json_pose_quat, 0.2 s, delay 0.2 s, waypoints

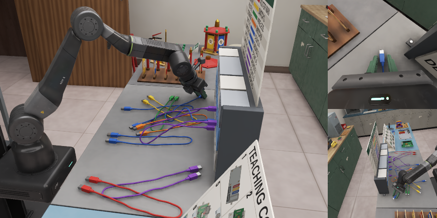R 694 337 16, 40 48 -78, 77 -64 0, 27. Base. Camera 699 -854 591, -13 87 -48, 99 14 0
{"arm": {"position": [0.694, 0.337, 0.016], "rotation": [0.139, -0.854, -0.403, -0.297], "gripper": 0.027}, "base": [0.000, 0.000, 0.000]}

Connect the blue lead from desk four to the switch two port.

{"arm": {"rotation": [0.141, -0.852, -0.406, -0.298], "gripper": 0.000}}
